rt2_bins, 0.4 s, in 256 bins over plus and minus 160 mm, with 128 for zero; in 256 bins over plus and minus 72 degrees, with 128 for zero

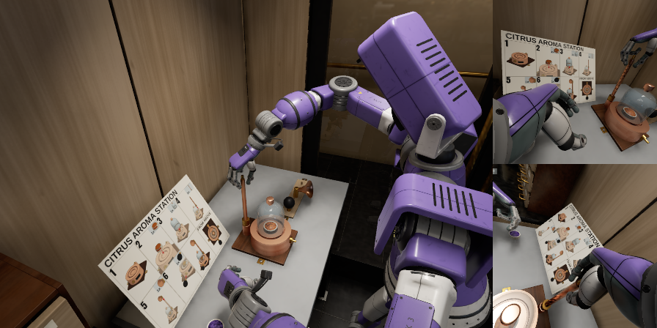R 524 -55 1118, 1 -1 -100, 72 70 -1, 20, tips 15 29 124, 24 64 125, 6 64 125, -10 40 66. L 397 217 1013, -7 -71 -70, -100 9 0, 44, tips 15 -17 124, 24 -76 125, 6 -76 125, -10 -40 66. Base. Camera 139 681 1749, 37 -74 -55, -91 -41 -5

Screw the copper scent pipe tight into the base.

0 128 128 128 128 128 196 236 128 132 129 128 122 128 128 123 129 128 128 128 128 128 128 128 128 128 137 128 128 128 128 128 128 128 128 128 128 128 128 128 128 128
